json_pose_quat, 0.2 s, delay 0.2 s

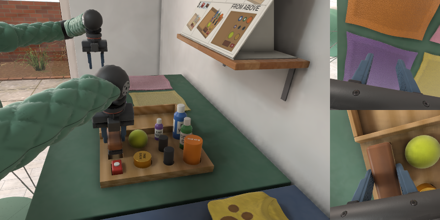R 601 -285 71, 0 31 -95, 100 -1 -1, 41. L 554 238 152, 0 1 -100, 100 0 0, 44. Base. Camera 587 -893 460, 24 86 -44, 97 -25 4
{"right": {"position": [0.601, -0.285, 0.071], "rotation": [0.111, -0.702, -0.696, -0.108], "gripper": 0.041}, "left": {"position": [0.554, 0.238, 0.152], "rotation": [0.001, -0.708, -0.706, -0.003], "gripper": 0.044}, "base": [0.000, 0.000, 0.000]}

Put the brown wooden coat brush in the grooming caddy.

{"right": {"position": [0.601, -0.283, 0.061], "rotation": [0.111, -0.702, -0.695, -0.108], "gripper": 0.035}, "left": {"position": [0.554, 0.238, 0.153]}}
